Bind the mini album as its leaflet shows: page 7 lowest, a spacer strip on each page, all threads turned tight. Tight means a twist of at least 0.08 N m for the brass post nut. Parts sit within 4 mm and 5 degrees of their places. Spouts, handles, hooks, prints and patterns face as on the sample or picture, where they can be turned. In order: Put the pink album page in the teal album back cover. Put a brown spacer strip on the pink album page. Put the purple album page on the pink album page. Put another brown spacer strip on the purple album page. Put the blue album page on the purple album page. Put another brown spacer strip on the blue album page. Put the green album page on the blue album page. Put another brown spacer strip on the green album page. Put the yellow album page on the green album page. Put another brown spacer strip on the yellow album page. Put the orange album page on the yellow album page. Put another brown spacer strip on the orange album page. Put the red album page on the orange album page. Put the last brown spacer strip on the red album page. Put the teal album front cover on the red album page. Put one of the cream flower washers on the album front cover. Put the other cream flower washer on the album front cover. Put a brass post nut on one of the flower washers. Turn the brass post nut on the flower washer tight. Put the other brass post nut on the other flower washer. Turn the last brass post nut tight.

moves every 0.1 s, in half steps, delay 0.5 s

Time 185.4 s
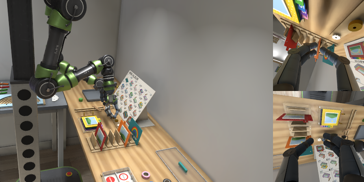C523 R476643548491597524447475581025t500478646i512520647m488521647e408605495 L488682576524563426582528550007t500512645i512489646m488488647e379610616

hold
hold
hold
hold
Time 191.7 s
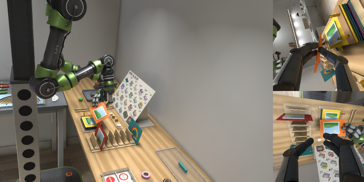C523 R476643548491597524447475581025t500478646i512520647m488520647e408605495 L455675590484526405529594521000t500507644i512493646m488493646e383610615

L484536496492500518500
L490530498
hold
L498506499
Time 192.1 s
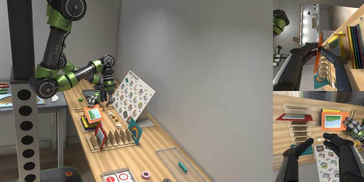C523 R476643548491597524447475581025t500478646i512520647m488520647e408605495 L447677589481510402503599510000t500507644i512493646m488493646e387610616

hold
L498500499
hold
L496502505497500501500
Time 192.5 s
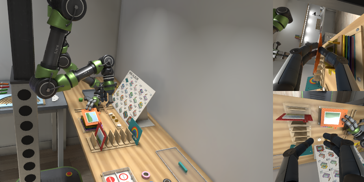C523 R476643548491597524447475581025t500478646i512520647m488520647e408605495 L445682588480503402492600504000t500507644i512493646m488493646e393610618

L495508513491500501500
L494512519487500501500t500493497i500508497m500508497
L493512521487500501500
L495510517493500501500
L496508509504502500500
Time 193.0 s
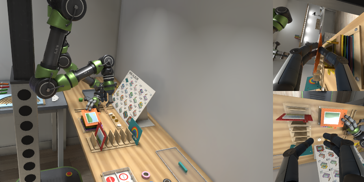C523 R476643548491597524447475581025t500478646i512520647m488521647e408605495 L445682588480503402492600505000t500507644i512493646m488493646e394610618

L497508503513502499500
L496506498520502498500
L496508498523502497500
L498508499524502495500
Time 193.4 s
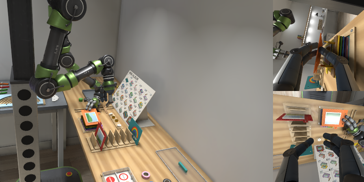C523 R476643548491597524447475581025t500478646i512520647m488520647e408605495 L444684591480496402491600498000t500508644i512493646m488494646e400609622

L501508498524502495500
L501506498526502494500
L499504497529502493500
L499502497532502492500
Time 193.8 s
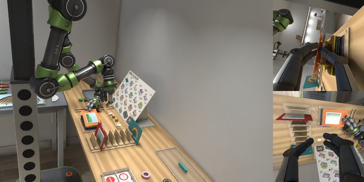C523 R476643548491597524447475581025t500478646i512520647m488520647e408605495 L444686592480502402491600504000t500508644i512493646m488494646e398609621

L498502499529502493500t500496498i500504498m500504498
L498500499522502494500t500499500i500499500m500501500
L498500499515502495500t500501500i500498500m500498500
Lt500502500i500497500m500497500
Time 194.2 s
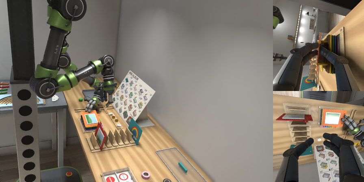C523 R476643548491597524447475581025t500478646i512520647m488520647e408605495 L444687592478517404494598518000t500508644i512493646m488494646e392610618

hold
hold
Lt500502500
hold
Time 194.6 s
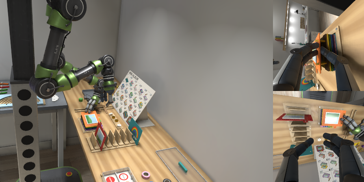C523 R476643548491597524447475581025t500478646i512520647m488520647e408605495 L444688592478533408499594535000t500509645i512493646m488493646e385610615

L497500501
L498500510503500499500t500503500
L496500520507500499500
L497498529509500499500
L497494529510500498500t500502501
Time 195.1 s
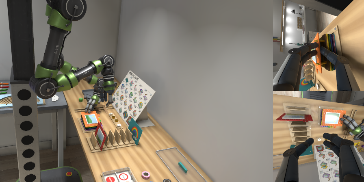C523 R476643548491597524447475581025t500478646i512520647m488520647e408605495 L444688592478537410500593538002t500510644i512490646m488490646e383610615

L497478527514502497500t500501501
L496464524519502495500t500504501i500495500m500495500
L498462525525508491500i500494500m500494500
L501470529530512486500
